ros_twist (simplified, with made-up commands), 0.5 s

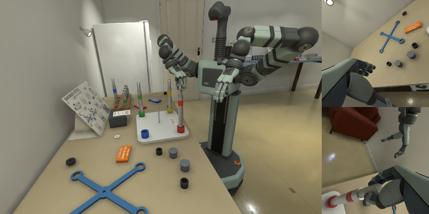R 467 12 286, -2 -1 -100, 12 99 -1, 14, tips 12 26 104, 20 51 105, 5 53 105, -9 36 47. L 473 236 294, 0 0 -100, -100 0 0, 81, tips 13 10 103, 18 -89 104, 3 -89 105, -11 -90 102. Base. Camera 1072 507 521, -62 -67 -40, -72 69 -5

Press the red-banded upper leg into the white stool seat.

right_twist: {linear: {x: 0.000, y: 0.000, z: -0.013}, angular: {x: 0.00, y: 0.00, z: 0.00}}
right_gripper: {position: 0.000}
right_thumb: {thumb_x: 0.000, thumb_y: 0.000, thumb_z: 0.000}
right_index: {index_x: 0.000, index_y: 0.000, index_z: 0.000}
right_middle: {middle_x: 0.000, middle_y: 0.000, middle_z: 0.000}
right_ring: {ring_x: 0.000, ring_y: 0.000, ring_z: 0.000}
left_twist: {linear: {x: 0.000, y: 0.000, z: 0.000}, angular: {x: 0.00, y: 0.00, z: 0.00}}
left_gripper: {position: 0.081}
left_thumb: {thumb_x: 0.000, thumb_y: 0.000, thumb_z: 0.000}
left_index: {index_x: 0.000, index_y: 0.000, index_z: 0.000}
left_middle: {middle_x: 0.000, middle_y: 0.000, middle_z: 0.000}
left_ring: {ring_x: 0.000, ring_y: 0.000, ring_z: 0.000}
cmd_vel: {linear: {x: 0.000, y: 0.000}, angular: {z: 0.000}}
